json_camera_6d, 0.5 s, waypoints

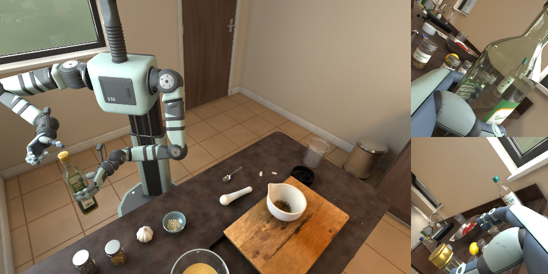R -519 52 756, 85 34 -40, -53 52 -67, 72, tips 13 -3 105, 20 82 105, 5 82 106, -8 34 56. L -470 185 824, -84 32 -43, -53 -53 66, 55, tips 12 -5 105, 17 -74 105, 3 -72 105, -11 -74 102. Camera 794, 3 -78 -62
{"right": {"position": [-0.519, 0.052, 0.756], "rotation": [0.018, -0.780, -0.626, -0.527, 0.525, -0.668], "gripper": 0.072, "thumb": [0.013, -0.003, 0.105], "index": [0.020, 0.082, 0.105], "middle": [0.005, 0.082, 0.106], "ring": [-0.008, 0.034, 0.056]}, "left": {"position": [-0.470, 0.185, 0.824], "rotation": [0.017, -0.783, -0.621, -0.535, -0.532, 0.656], "gripper": 0.055, "thumb": [0.012, -0.005, 0.105], "index": [0.017, -0.074, 0.105], "middle": [0.003, -0.072, 0.105], "ring": [-0.011, -0.074, 0.102]}}

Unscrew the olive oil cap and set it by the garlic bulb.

{"right": {"position": [-0.518, 0.052, 0.756], "rotation": [0.020, -0.780, -0.626, -0.527, 0.524, -0.670], "gripper": 0.072, "thumb": [0.013, -0.003, 0.105], "index": [0.020, 0.082, 0.106], "middle": [0.005, 0.082, 0.106], "ring": [-0.008, 0.034, 0.056]}, "left": {"position": [-0.479, 0.188, 0.827], "rotation": [0.018, -0.786, -0.619, -0.537, -0.530, 0.657], "gripper": 0.040, "thumb": [0.013, -0.034, 0.102], "index": [0.017, -0.051, 0.102], "middle": [0.003, -0.059, 0.102], "ring": [-0.011, -0.066, 0.102]}}
